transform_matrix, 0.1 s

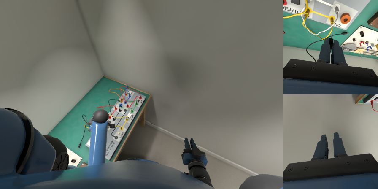R 283 -216 274, 87 0 -49, 0 100 0, 18. L 293 354 182, -6 45 -89, -99 9 11, 10. Base. Camera 101 11 919, 57 9 -82, 16 -99 0
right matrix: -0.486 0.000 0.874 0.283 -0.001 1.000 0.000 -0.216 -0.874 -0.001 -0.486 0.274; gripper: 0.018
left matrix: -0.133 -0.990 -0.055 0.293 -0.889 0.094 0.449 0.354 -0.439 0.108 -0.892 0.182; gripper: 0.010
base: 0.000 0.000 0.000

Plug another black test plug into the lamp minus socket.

left matrix: -0.155 -0.988 -0.007 0.299 -0.809 0.122 0.575 0.314 -0.568 0.095 -0.818 0.173; gripper: 0.000
